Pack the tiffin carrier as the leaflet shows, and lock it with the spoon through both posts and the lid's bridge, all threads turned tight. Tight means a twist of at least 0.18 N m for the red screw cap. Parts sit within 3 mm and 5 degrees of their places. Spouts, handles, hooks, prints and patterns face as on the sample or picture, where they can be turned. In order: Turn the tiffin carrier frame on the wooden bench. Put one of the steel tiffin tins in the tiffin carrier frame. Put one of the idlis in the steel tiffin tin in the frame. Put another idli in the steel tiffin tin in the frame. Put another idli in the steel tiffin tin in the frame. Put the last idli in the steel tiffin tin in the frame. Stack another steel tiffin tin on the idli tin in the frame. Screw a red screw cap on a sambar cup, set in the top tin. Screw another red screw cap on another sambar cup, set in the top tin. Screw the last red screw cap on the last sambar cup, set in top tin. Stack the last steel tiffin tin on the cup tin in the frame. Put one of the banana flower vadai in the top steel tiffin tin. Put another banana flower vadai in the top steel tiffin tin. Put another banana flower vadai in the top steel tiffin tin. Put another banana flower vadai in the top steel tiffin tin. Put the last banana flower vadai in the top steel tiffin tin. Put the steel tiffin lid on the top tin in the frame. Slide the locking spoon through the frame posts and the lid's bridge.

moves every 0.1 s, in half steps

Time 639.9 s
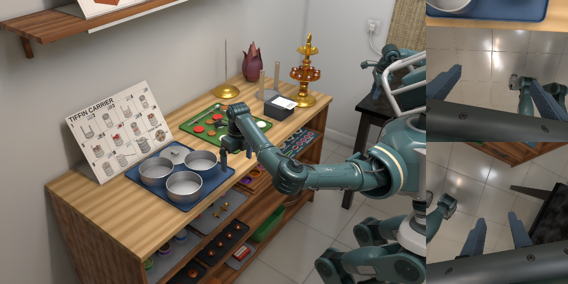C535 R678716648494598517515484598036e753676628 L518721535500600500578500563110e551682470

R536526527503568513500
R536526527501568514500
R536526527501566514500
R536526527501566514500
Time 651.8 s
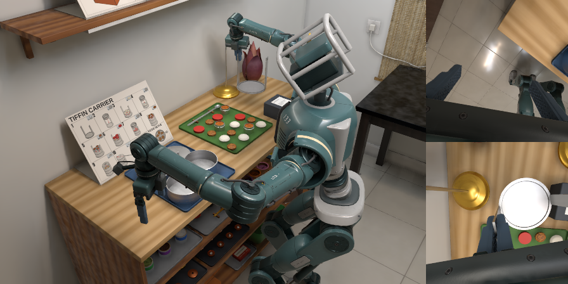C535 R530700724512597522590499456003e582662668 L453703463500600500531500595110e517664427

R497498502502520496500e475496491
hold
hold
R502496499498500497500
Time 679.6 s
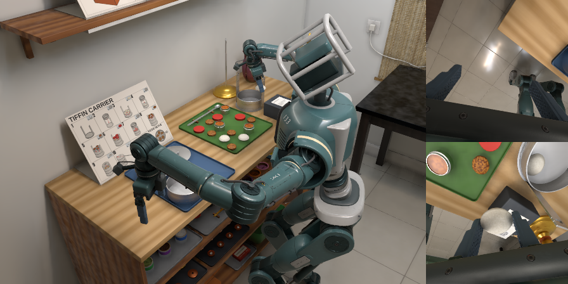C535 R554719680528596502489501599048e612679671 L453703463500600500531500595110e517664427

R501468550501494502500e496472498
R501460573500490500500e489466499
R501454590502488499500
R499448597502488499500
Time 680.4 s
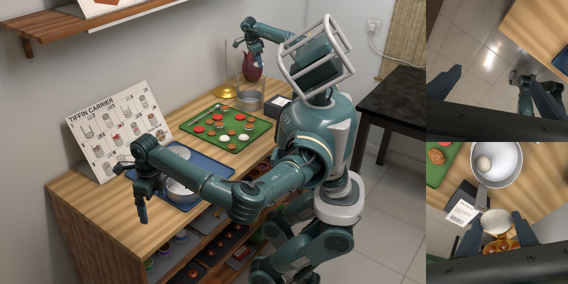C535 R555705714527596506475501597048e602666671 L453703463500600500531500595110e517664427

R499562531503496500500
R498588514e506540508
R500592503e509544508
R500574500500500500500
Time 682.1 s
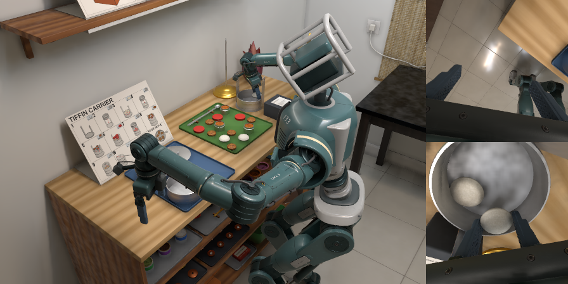C535 R555749717528596507474501596048e600680673 L453703463500600500531500595110e517664427

R500536500
R500524500
R500518500
R500516500500500500507
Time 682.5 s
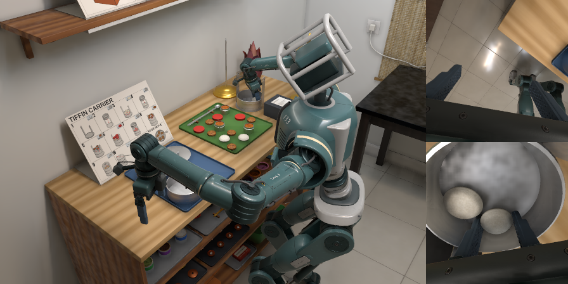C535 R555756717527596507473500596048e599681673 L453703463500600500531500595110e517664427

R500510500
hold
hold
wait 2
R500478500
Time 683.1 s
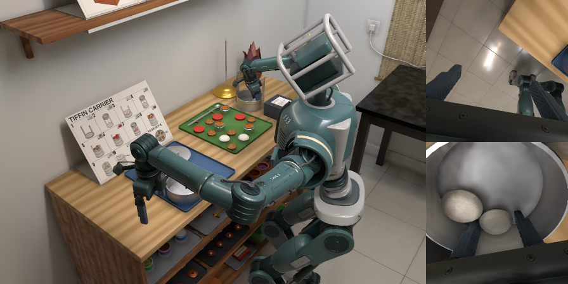C535 R555758717527596507473500596055e598682673 L453704463500600500531500595110e517664427

R500452500
R500424500
R500406500
R496402495501502502500
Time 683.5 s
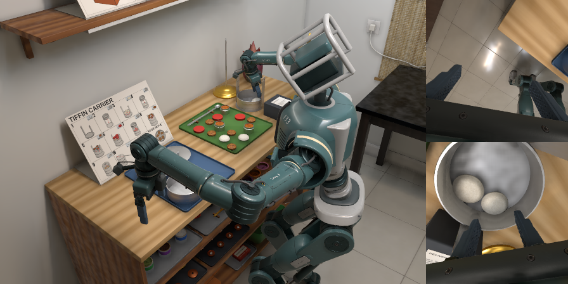C535 R555746717527596507473500596055e602679673 L453703463500600500531500595110e517664427

R490410487501506502500
R474438467506518505500
R457466445512532509512
R446496428514540512500
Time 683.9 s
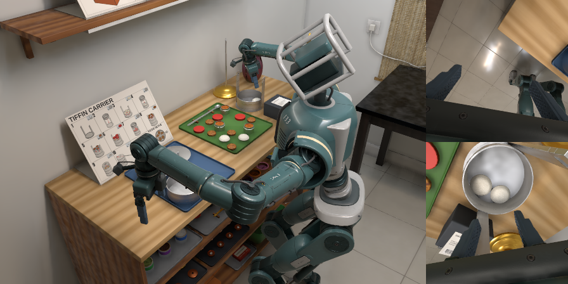C535 R549729710524597509486494599058e603678672 L453704463500600500531500595110e517664427

R438512419515544516500e494492499
R439520415515546516500
R443520410515548519500
R452522406513550520500
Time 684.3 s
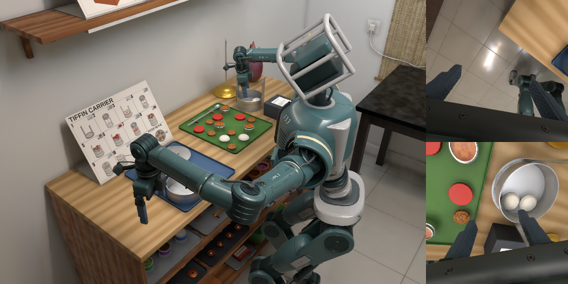C535 R537733692516598514520483596067e602677672 L453704463500600500531500595110e517664427

R462522405512550521500
R470522402510550520500
R478520400510550520500
R486520397509550521500
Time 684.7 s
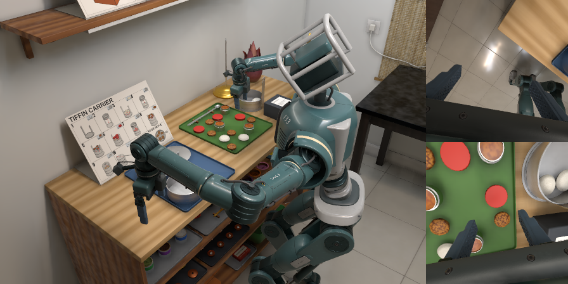C535 R530737671507598519556480581067e600677673 L453703463500600500531500595110e517664427

R492520398508550524500e484492499
R497520398506550524500
R502520398506548524500
R505520402503546523500
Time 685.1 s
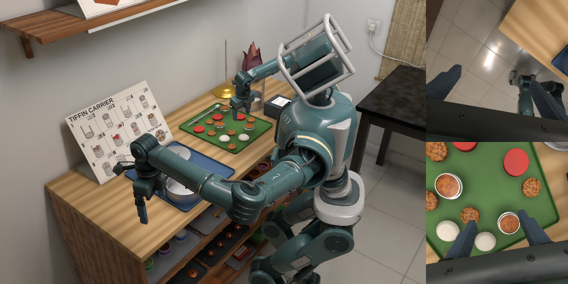C535 R529741652499597523580487558067e594676672 L453703463500600500531500595110e517664427

R507516411502542522500
R506512429499532516500
R506510452500522510500e465488494
R504506476499512506500e481492495
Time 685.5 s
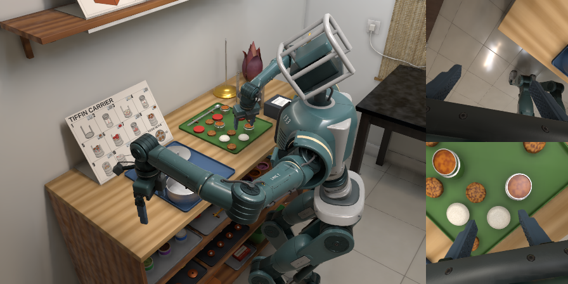C535 R531744634492596526594499533067e586675672 L453704463500600500531500595110e517664427

R501500494
hold
hold
R500518500
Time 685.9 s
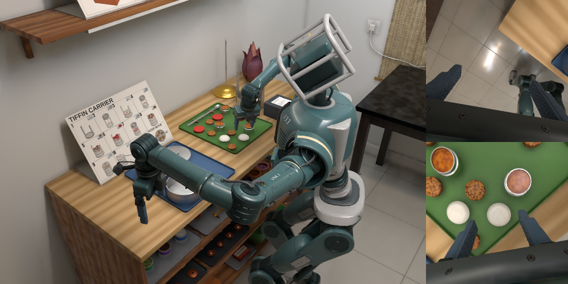C535 R531744633492596526595500531067e586674671 L453703463500600500531500595110e517664427

R500538500
R500552500
R498554501
R500544500
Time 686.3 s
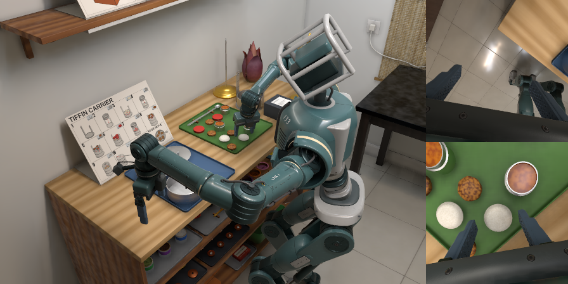C535 R531754633492596526595499531067e583678671 L453703463500600500531500595110e517664427

R500528500
R500518500
R500516500
R500510500
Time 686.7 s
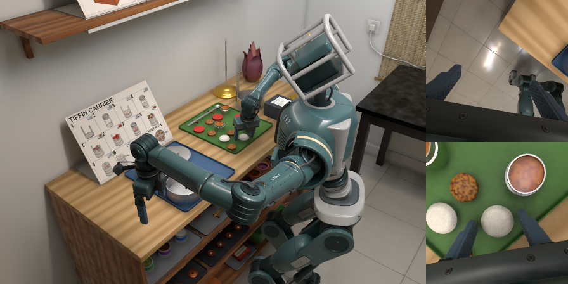C535 R531759633492596526595500532067e582680671 L453703463500600500531500595110e517664427

hold
hold
R500500500500500500479
hold
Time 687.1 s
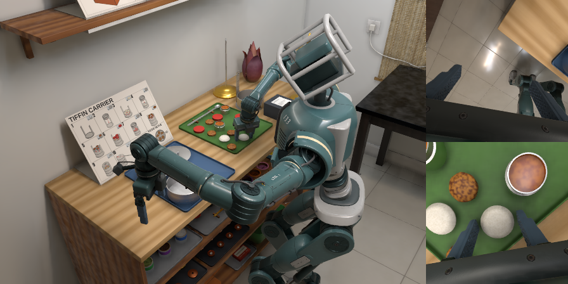C535 R531759633492596526595500532062e582680671 L453703463500600500531500595110e517664427

hold
hold
hold
hold
R500496500
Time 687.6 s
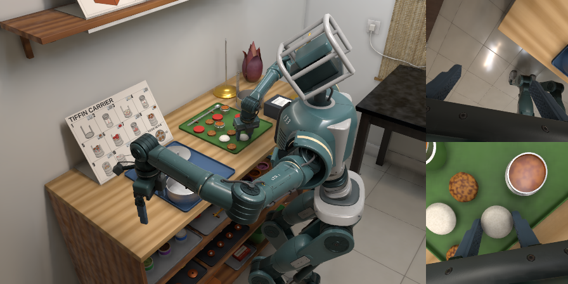C535 R531759633492596526595500532048e582680671 L453703463500600500531500595110e517664427

R500476500
R501452504e516480501
R503432523e538474503
R506426546
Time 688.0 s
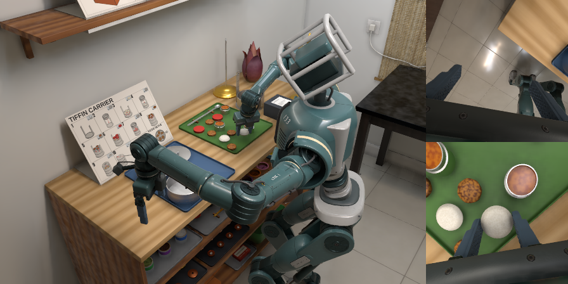C535 R531753634492596526595500532048e586676672 L453703463500600500531500595110e517664427

R510440575
R514460596
R514472603502502499500
R514476606
